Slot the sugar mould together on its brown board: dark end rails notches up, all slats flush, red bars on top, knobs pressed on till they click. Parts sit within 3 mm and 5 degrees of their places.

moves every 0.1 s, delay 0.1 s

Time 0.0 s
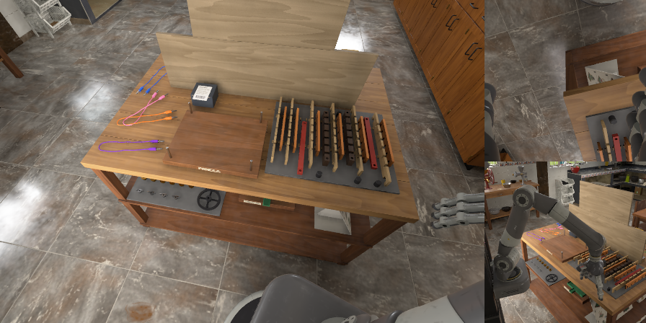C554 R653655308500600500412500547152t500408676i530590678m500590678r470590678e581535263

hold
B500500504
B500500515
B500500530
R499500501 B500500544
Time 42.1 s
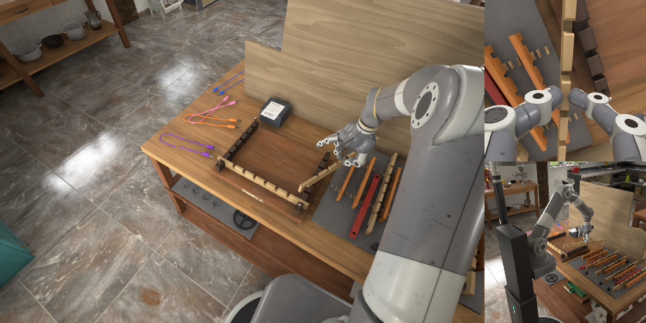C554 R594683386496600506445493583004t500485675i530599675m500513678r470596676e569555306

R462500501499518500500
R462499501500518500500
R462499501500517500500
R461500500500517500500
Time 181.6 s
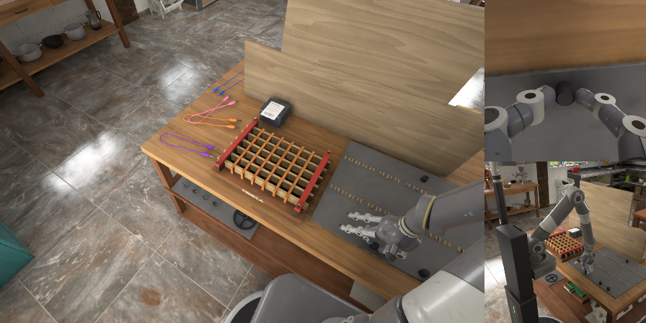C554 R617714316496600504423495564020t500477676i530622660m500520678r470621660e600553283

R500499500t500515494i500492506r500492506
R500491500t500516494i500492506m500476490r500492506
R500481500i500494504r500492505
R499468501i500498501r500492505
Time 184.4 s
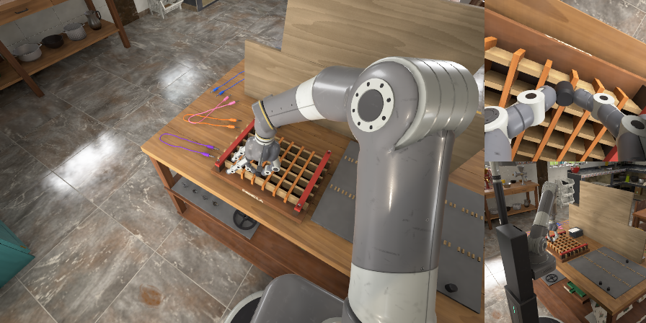C554 R512687376496600500402496519018t500478675i530606672m500519677r470601674e548553306

R454500527501494500500
R454499527501493500500
R455500527501494500500
R461501523501495501500
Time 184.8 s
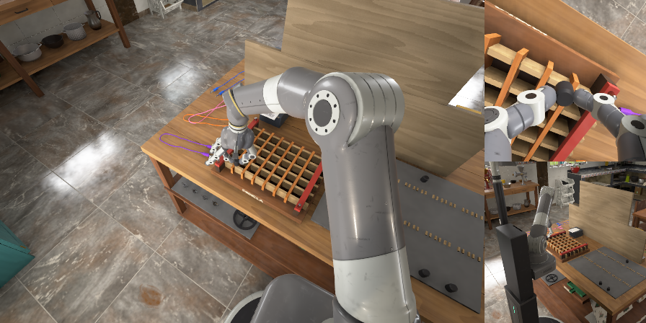C554 R492687388495600500401495510018t500478675i530606672m500519677r470601674e539563315

R468502518501495501500
R482504511
R493506505
R499504501
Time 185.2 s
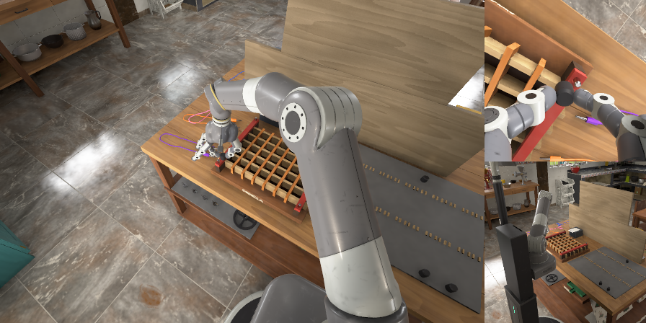C554 R480688394495600500400495505018t500478675i530606672m500519677r470601674e531572320

hold
hold
hold
R493501500
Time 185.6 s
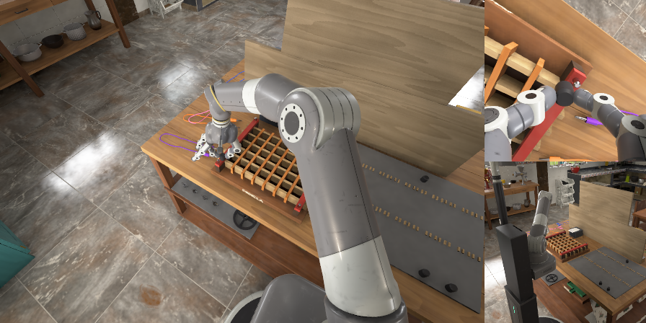C554 R480689395495600500400495505018t500478675i530606672m500519677r470601674e530573321

R486502500
R487505500
R494506501
R499507500
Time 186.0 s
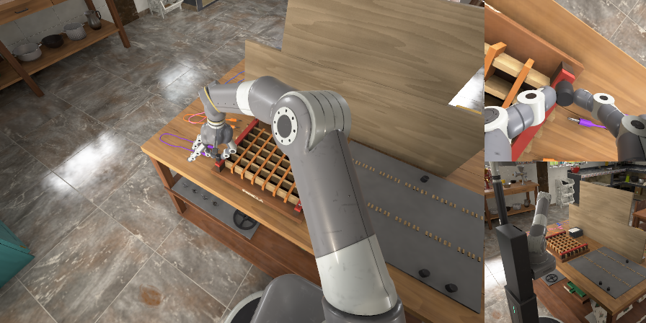C554 R476690395495600500400495505018t500478675i530606672m500519677r470601674e528575322

R500508499
R500509499
R500508500
R500505500
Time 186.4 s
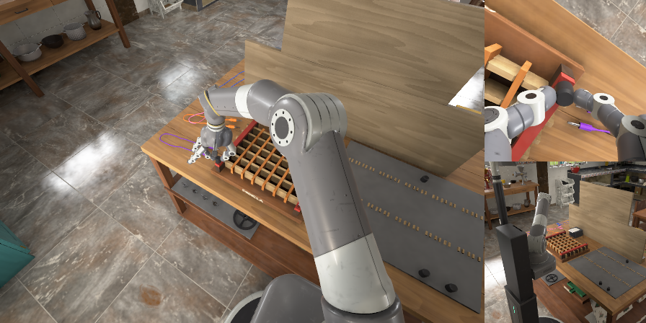C554 R475694395495600500400495505018t500478675i530606672m500519677r470601674e527577322

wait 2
Rt500512495i500502499m500482493r500499500
Rt500504499i500501500m500494498
Rt500499500m500501500r500501500
Rt500498500m500502500r500501500
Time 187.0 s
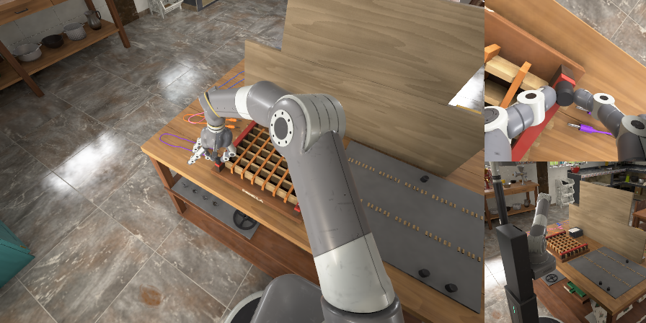C554 R475695395495600500400495505018t500478675i530607671m500519677r470600674e527578323

Rt500497500m500503500
hold
Rt500498500
Ri500507496m500502500r500508495
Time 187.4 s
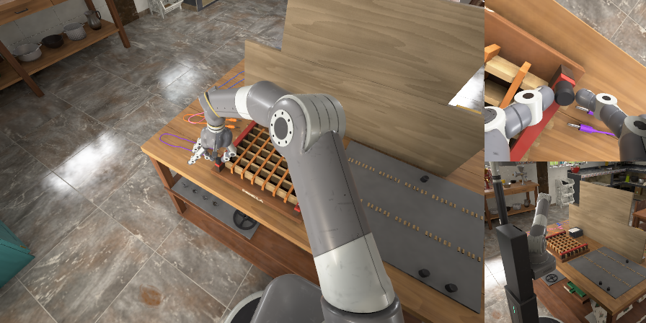C554 R475695395495600501400495505024t500475675i530605672m500522678r470601674e527578323

R501499500t500500501i500519485m500499500r500524483
R501496500i500514489m500501500r500518487
R500491500t500503500i500513489m500497500r500515488
R500489500t500505500i500506495m500496501
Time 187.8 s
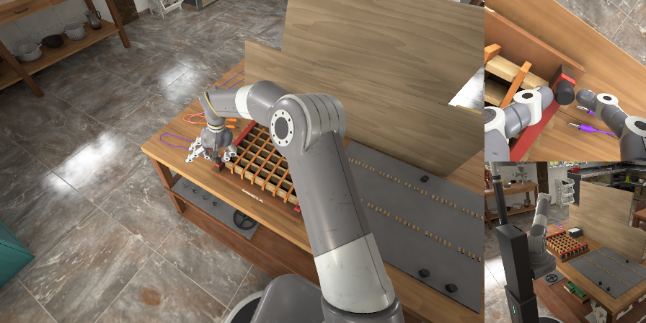C554 R475695395495600501400495505026t500474676i530619662m500523678r470618663e527577323

R500489500t500506500
Rt500505500m500495500
R500498500t500505500m500495500
Rt500504499i500499501m500494498r500500501
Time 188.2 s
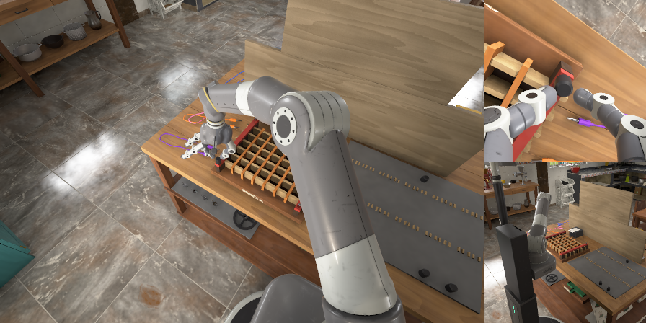C554 R475690395495600501400495505017t500479676i530625657m500519678r470624657e527575322

Rt500511496i500496503m500484494r500495504
Rt500505500i500499500m500495500r500500499
Ri500501499r500501499
Rt500501502m500501503
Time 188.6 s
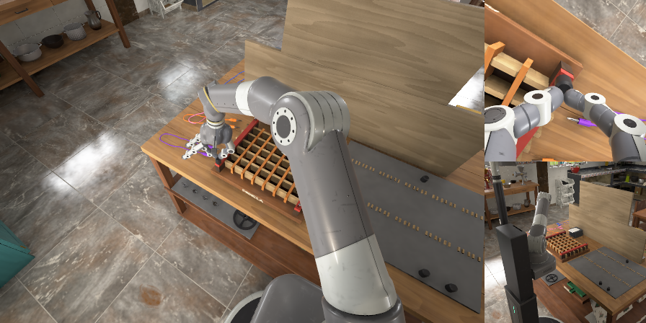C554 R475690395495600501400495505000t500486674i530622659m500508675r470621660e527575322

Rt500503501m500497501
Rt500505500
R501503500t500508497i500498502m500488495r500501499
R501508500t500519491i500494505m500472485r500498502
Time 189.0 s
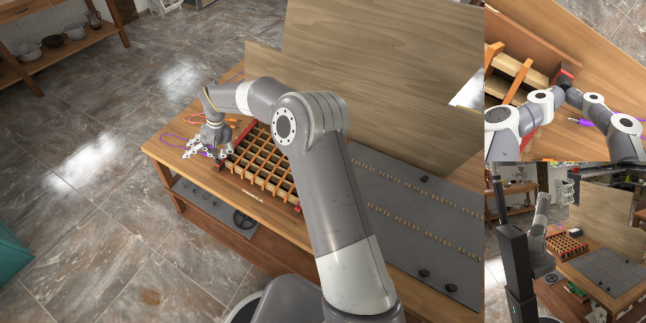C554 R475690395495600501400495505000t500488676i530625657m500509679r470622659e527575322

R500512499t500514493i500493506m500478489r500489508
R500516499t500508496i500492506m500487494r500489508
R500518499t500505498i500492506m500493497r500495504
Rm500493498r500498501
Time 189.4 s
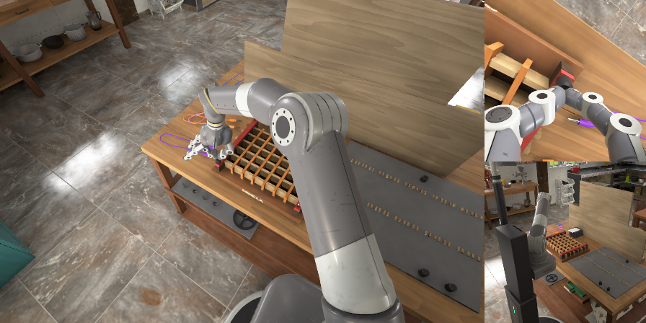C554 R475692396494600501400494505000t500489675i530618663m500507677r470613666e527576323

Ri500497502r500501499
Ri500501499r500504497
R500517499i500503498r500504497
R500512499t500503499i500504497m500495499r500503498
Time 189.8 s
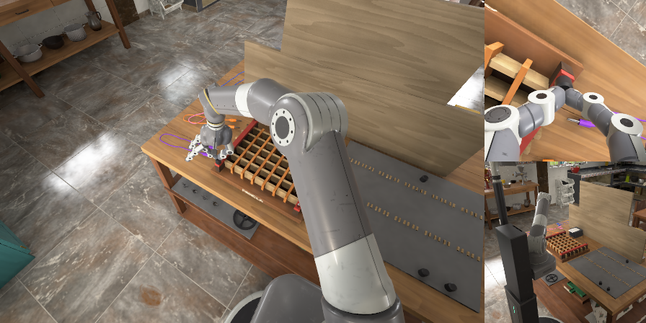C554 R475692396494600501400494505000t500489675i530612667m500507676r470613666e527577323

R500502500t500494501i500506495m500505501r500505496
R502494499t500485501i500508493m500516502r500508493
R504489499t500483500i500508493m500520501r500508493
R516488498501501500500t500486500
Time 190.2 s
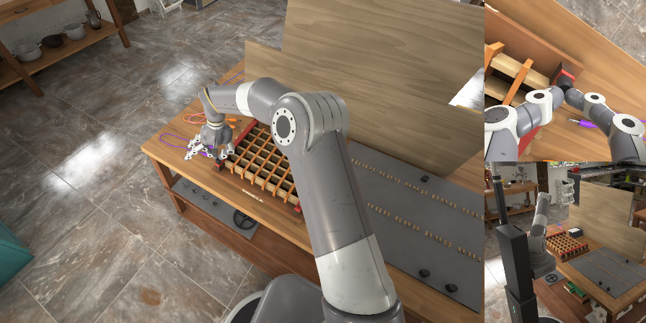C554 R476691394495600500400495505005t500484676i530619661m500512677r470619662e528575321

R532494498502503499500m500508500
R545499498503504499500
R551500497503504499500
R553499497502504499500
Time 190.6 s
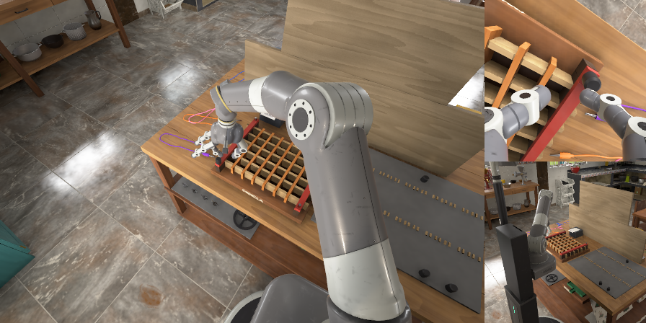C554 R488688394496600504400495508033t500471676i530624657m500527678r470624657e534568319

R553500497502505499500
R553500497503505499500
R552500497503504499500
R552499497503504499500
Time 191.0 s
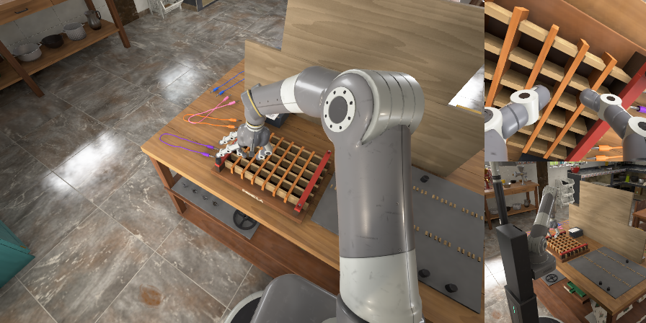C554 R512688393497600508401496515034t500470676i530624657m500527678r470624657e546561314

R553500497502505499500
R553500497502505499500
R553500497503505499500
R552500497503504499500
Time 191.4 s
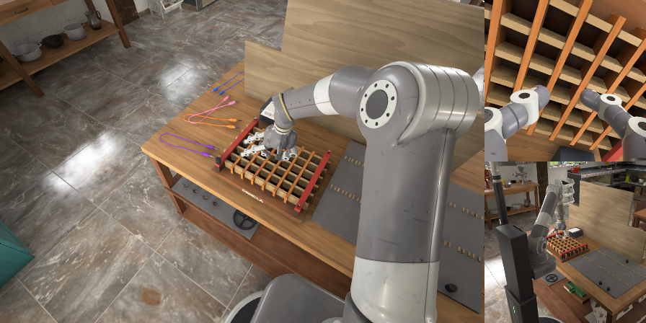C554 R535688392499599512402496522034t500470676i530624657m500527678r470624657e556557310

R552500497503504499500
R552500497503505499500
R553500497503505499500
R553500496502505499500
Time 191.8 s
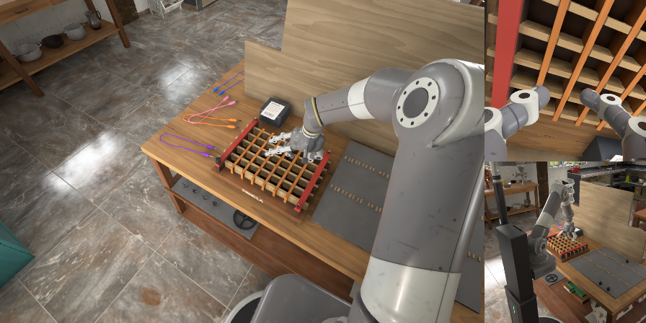C554 R558688391501598517404496528034t500470676i530624657m500527678r470624657e565554306

R553500497502505499500
R552500498503504499500
R552500497503504499500
R552500496503505499500
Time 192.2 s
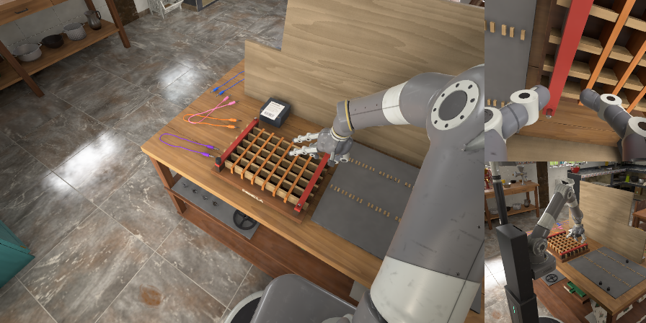C554 R579688390503598520406496534034t500470676i530624657m500527678r470624657e575554303

R553500497503505499500
R552500497503505499500
R553500497503505499500
R552500497503504499500
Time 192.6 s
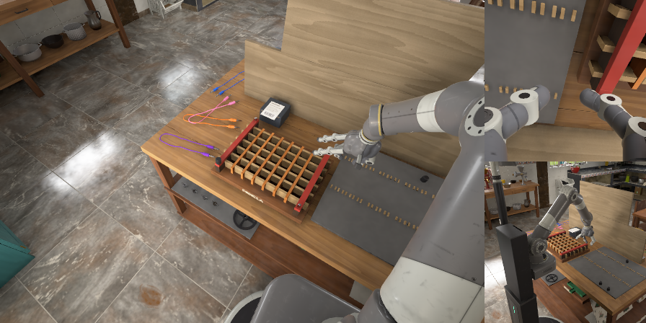C554 R605688389506597525409495541034t500470676i530624657m500527678r470624657e585556300

R552500497503504499500
R552500497503505499500
R552500497504505499500e519509495
R552500497504504499500e519511495
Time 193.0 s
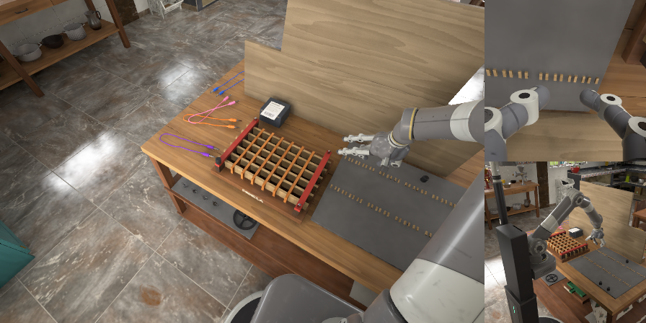C554 R625688388508596528412494546034t500470676i530624657m500527678r470624657e596560296

R553500497503504498500e522513494
R553500496503505498500
R553500497503505499500
R552500498503505499500
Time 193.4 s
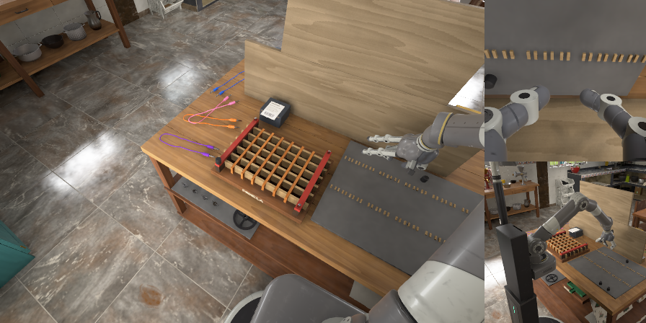C554 R652688387513594532415493553034t500470676i530624657m500527678r470624657e606565294

R552500497503505499500
R552501497504505499500
R551503497504505499500
R546512497503504498500
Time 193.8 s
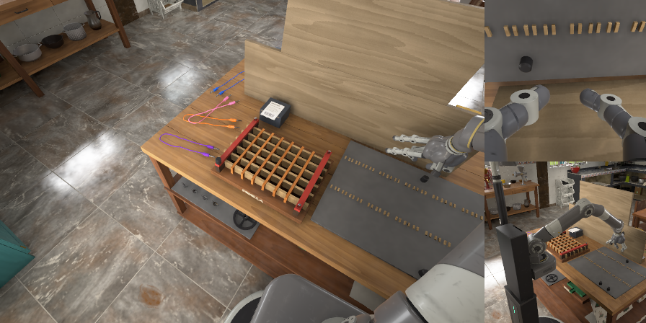C554 R675688386516592535420491559034t500470676i530624657m500527678r470624657e616575292

R537527498502503498500
R524536499
R510535500501501499500
R501526501
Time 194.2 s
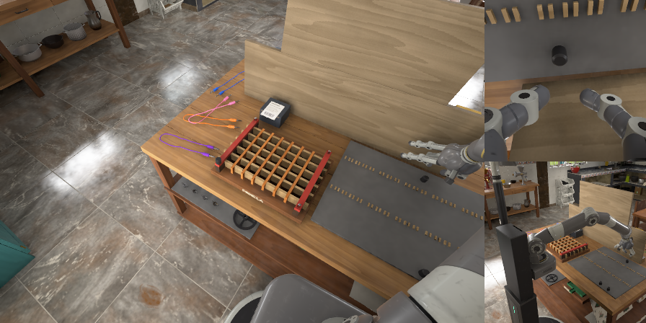C554 R691698385518591537422491562034t500470676i530624657m500527678r470624657e624589292

R498515501
R499507500
hold
hold
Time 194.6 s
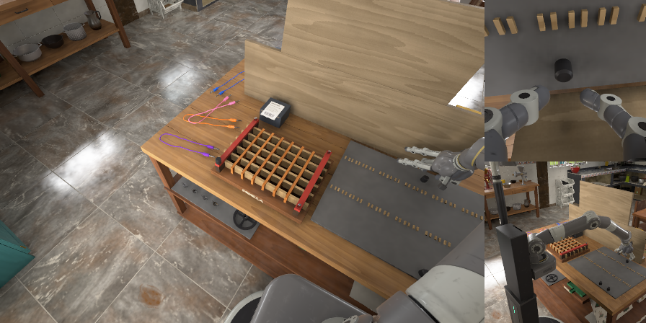C554 R692706386519591537422491562034t500470676i530624657m500527678r470624657e625593294

hold
R499508500
R499515500
R499515500
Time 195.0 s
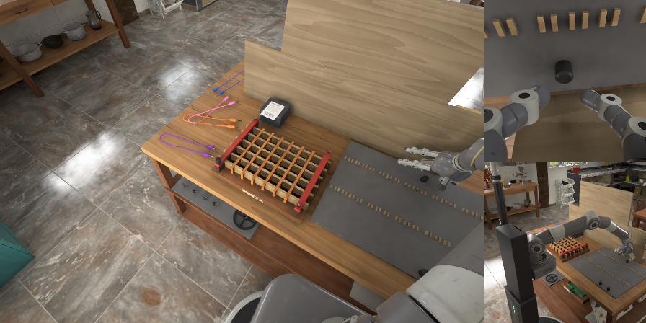C554 R692707386519591537422491562034t500470676i530624657m500527678r470624657e625594294

R500509500
R499508499
R500507500
R500504500
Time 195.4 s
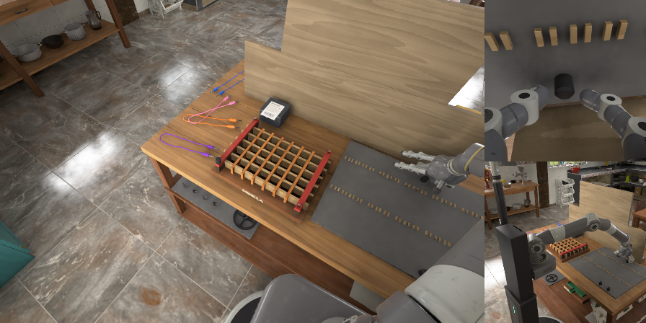C554 R692713385519591537422491562034t500470676i530624657m500527678r470624657e626597295

R500501500
hold
Rt500504500m500496500
Rt500505500m500495500
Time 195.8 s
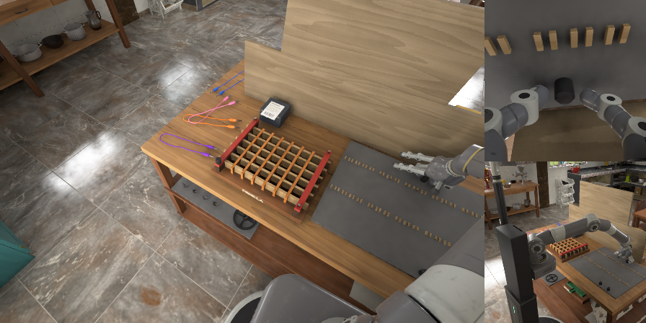C554 R692714386519591537422491562034t500470676i530624657m500527678r470624657e626598295

Rt500505500
Rt500505500m500495500
Rt500505500m500495500
Rt500502500m500499500
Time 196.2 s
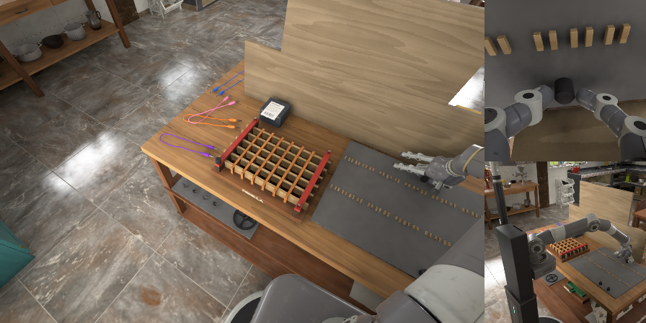C554 R692714385519591537422491562024t500475676i530624657m500522678r470624657e626598295

Rt500506498i500498502m500491497r500497502
Rt500512495i500496504m500481492r500493506
R500499500t500517493i500493506m500475489r500493506
R500491500i500492506r500492506
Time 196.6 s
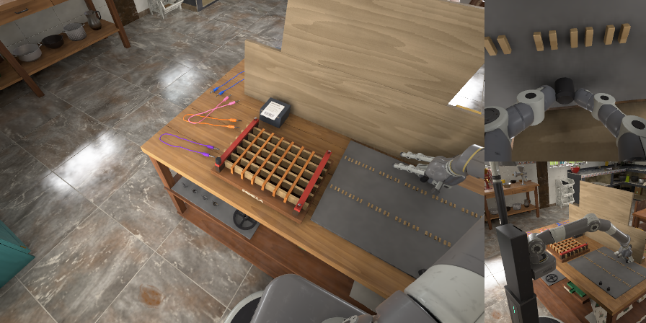C554 R691714385519591537422491562019t500477676i530623658m500519677r470622659e626598295

R500481500t500517494i500492506m500476490r500492506
R498467500t500516494i500492506r500492505
R494457502500500501500i500492505r500492505
R485454506500499501500i500492505r500492505
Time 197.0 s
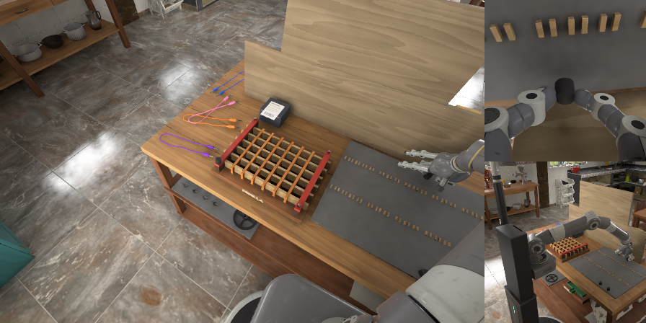C554 R691706385519591537422491562018t500478675i530613666m500519677r470612667e625592293

R474458511500497500500i500492505r500492505
R462470517500495500500i500492505r500492505
R454483520499494500500i500492504r500491504
R451494521499494501500i500492504r500493503
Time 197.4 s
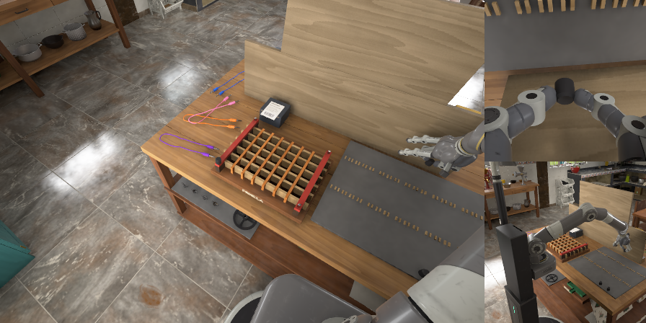C554 R680688390518590539420490559018t500478675i530603672m500519677r470602673e618579292

R451499521500494501500
R450500520500494500500
R449500521500494500500
R449500522500494500500
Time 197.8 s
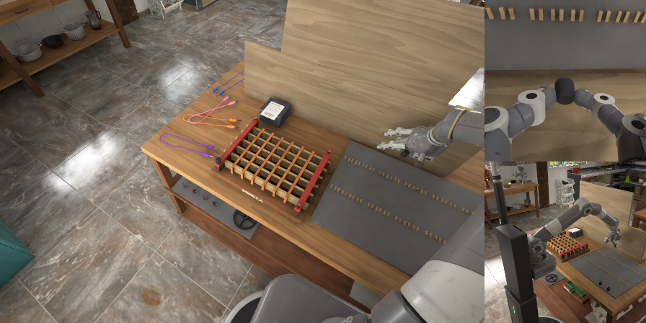C554 R658687399514591540415490552018t500478675i530596676m500519677r470596675e610573297

R450500521500494500500
R450500521500494501500
R450499521500494501500
R450499521500495500500
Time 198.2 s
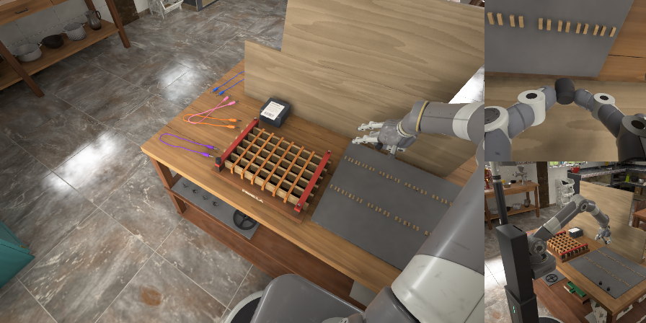C554 R636687408510591541411490544018t500478675i530596676m500519677r470596675e601570302

R450500521500495500500
R449500521500494500500
R450500521500494500500
R450500521500494500500
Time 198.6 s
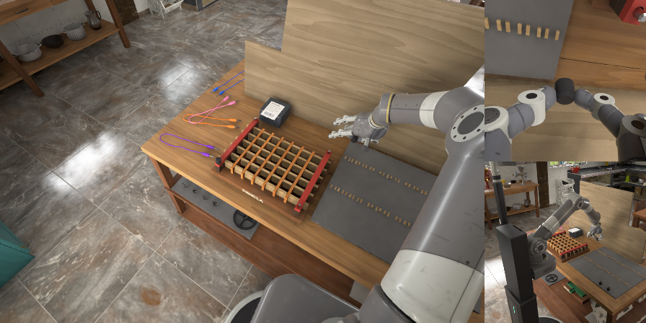C554 R613687417507591541407490536018t500478675i530596676m500519677r470596675e592569309

R450500521500494500500e475503515
R450500521500494500500
R450500521500494500500
R450499521501494500500
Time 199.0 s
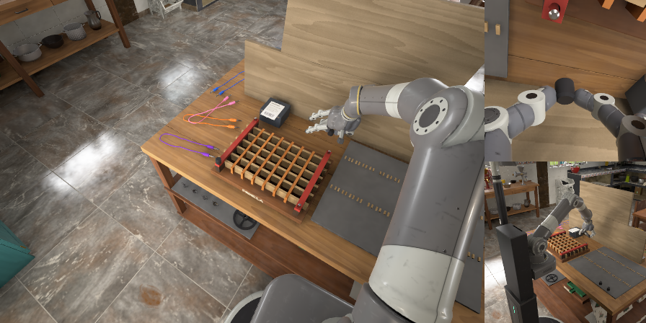C554 R591687426503591541404491528018t500478675i530596676m500519677r470596675e581570315

R450500521501495501500
R450500521500494501500
R450499521500494500500
R450500521500494500500
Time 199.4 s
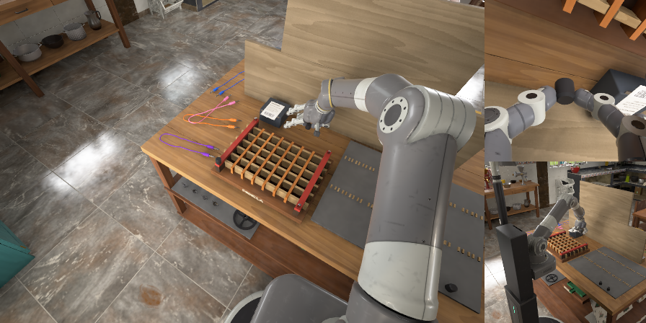C554 R569687436499591542402490519018t500478675i530596676m500519677r470596675e571575321

R450499521501494500500
R450500521501494500500
R450500521501494500500
R450500521500495500500
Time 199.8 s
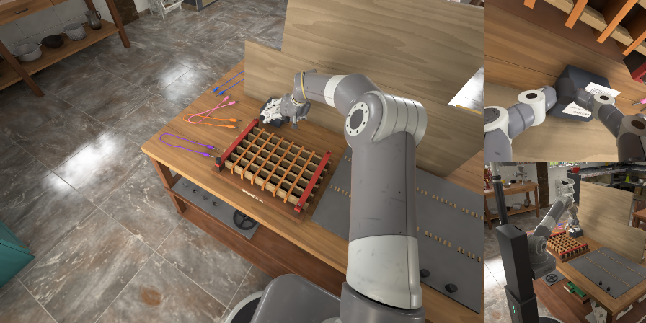C554 R546687445495591542401490510018t500478675i530596676m500519677r470596675e560582327

R452500520500495500500
R457501518501495500500
R467502514501496500500
R481504508
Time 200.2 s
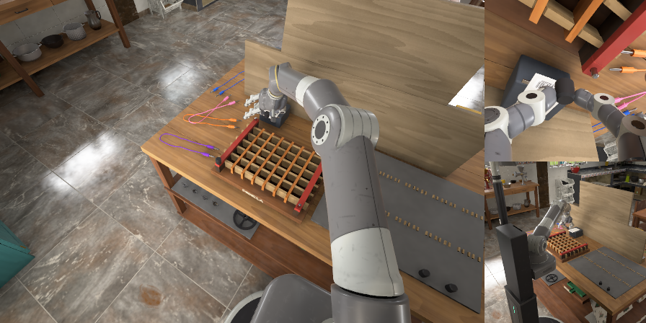C554 R525687453492591541400490502018t500478675i530596676m500519677r470596675e549594333

R493506503
R500504501
hold
hold
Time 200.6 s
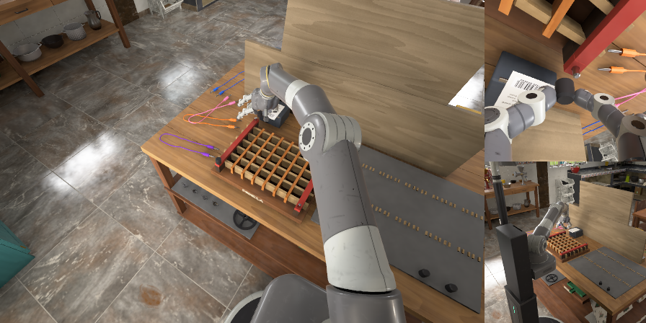C554 R520689456492591541400491500018t500478675i530596676m500519677r470596675e545599334

hold
R492501500500499499500
R486502501
R487505501500500499500
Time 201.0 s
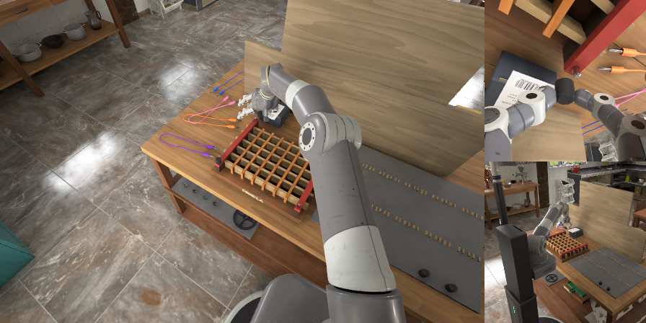C554 R518689456492591541400491500018t500478675i530596676m500519677r470596675e544599334

R493507500500500499500
R498508500
R500508500
R500509500
